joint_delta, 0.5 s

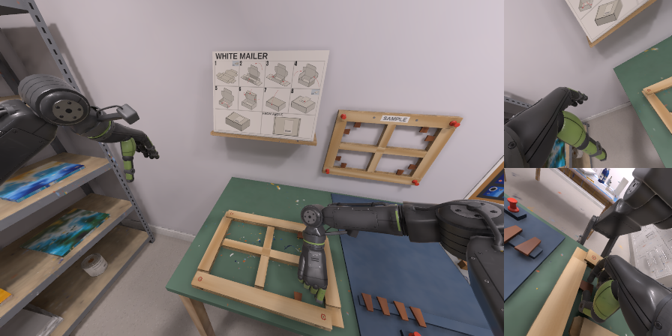R joints 88 33 -117 91 121 -82 -118, 354 -178 6, -3 -9 -100, -98 20 1, 9, tips 17 30 107, 18 62 108, 6 45 63, -10 43 56, -22 41 51. L joints 94 64 -61 102 76 -91 35, 502 331 337, 1 0 -100, -100 0 -1, 96, tips 15 12 123, 21 -106 124, 4 -106 125, -13 -107 122, -28 -104 102. Torso joints 399. Base. Camera 112 5 589, 84 4 -54, 5 -100 0

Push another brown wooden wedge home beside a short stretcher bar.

R500503500503494492483491t500506497i501493496m500499500r500500500l500500500 B500500500
